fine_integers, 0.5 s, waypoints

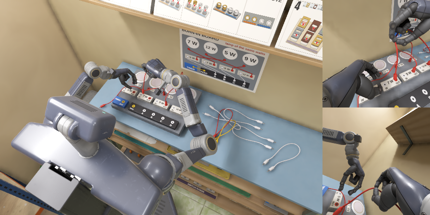R 560 132 241, 18 64 -75, 20 72 66, 0, tips 17 39 107, 19 52 109, 7 45 63, -10 43 56, -22 42 51. L 514 212 147, -3 -48 -87, -100 6 0, 24, tips 15 -27 125, 24 -67 125, 6 -66 125, -10 -40 66, -22 -39 59. Base. Camera -112 -419 1202, 44 33 -83, 47 -88 -9
56045,13206,24051,3889,28182,10708,0,1734,3878,10736,1910,5169,10853,653,4485,6278,-998,4310,5588,-2185,4191,5114,51387,21233,14741,18715,-19870,4803,2440,1458,-2698,12468,2397,-6670,12540,628,-6606,12500,-997,-4030,6605,-2156,-3891,5947,0,0,0

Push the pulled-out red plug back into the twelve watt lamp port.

54988,13311,23959,3842,28247,10745,0,1802,4761,10213,2090,4338,10293,651,4459,6340,-1036,4267,5585,-2125,4111,5136,52558,19853,14051,18799,-19799,4902,2384,1477,-2763,12376,2389,-6687,12514,626,-6611,12497,-997,-4025,6562,-2107,-3924,5950,-1,39,-1
